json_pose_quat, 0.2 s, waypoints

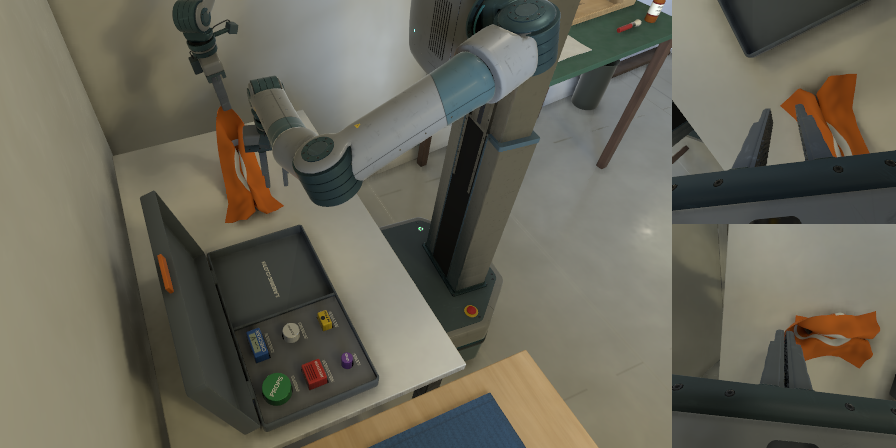R 577 -265 197, -15 -1 -99, -7 100 0, 2. L 507 -13 115, 0 1 -100, 98 -20 -1, 34. Base. Camera 680 922 1005, -22 -63 -75, -94 33 1
{"right": {"position": [0.577, -0.265, 0.197], "rotation": [0.077, 0.036, -0.996, 0.004], "gripper": 0.002}, "left": {"position": [0.507, -0.013, 0.115], "rotation": [0.005, -0.776, -0.631, -0.001], "gripper": 0.034}, "base": [0.000, 0.000, 0.000]}

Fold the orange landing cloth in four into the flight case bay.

{"right": {"position": [0.576, -0.265, 0.197], "rotation": [0.077, 0.037, -0.996, 0.004], "gripper": 0.000}, "left": {"position": [0.504, -0.031, 0.066], "rotation": [0.004, -0.830, -0.558, 0.000]}, "base": [0.000, 0.000, -0.001]}
